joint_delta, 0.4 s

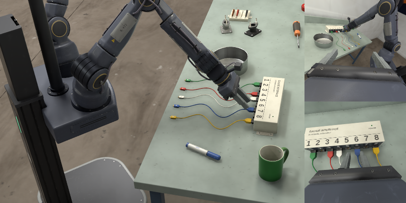R joints -15 53 -64 97 94 12 117, 546 -506 53, 46 -46 -75, -71 -71 0, 29. L joints 8 27 3 92 49 82 79, 460 85 276, -11 -94 -31, -96 2 28, 110. Torso joints 529. Camera -383 -1727 1242, 32 73 -60, 88 -47 -9

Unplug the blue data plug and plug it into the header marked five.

R535530508484603516408500
